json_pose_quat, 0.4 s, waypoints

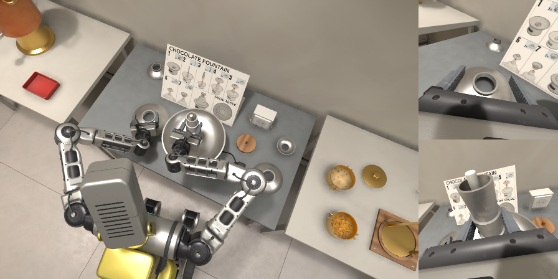R 499 -63 277, 94 -5 -34, -5 -100 0, 52. L 551 203 100, 87 31 -37, 33 -94 0, 98. Base. Camera 81 -235 1263, 35 9 -93, 27 -96 1
{"right": {"position": [0.499, -0.063, 0.277], "rotation": [0.014, 0.818, -0.020, 0.575], "gripper": 0.052}, "left": {"position": [0.551, 0.203, 0.100], "rotation": [0.095, -0.817, -0.139, -0.552], "gripper": 0.098}, "base": [0.000, 0.000, 0.000]}

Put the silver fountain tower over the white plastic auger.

{"right": {"position": [0.498, -0.063, 0.279], "gripper": 0.078}, "left": {"position": [0.558, 0.204, 0.081]}}
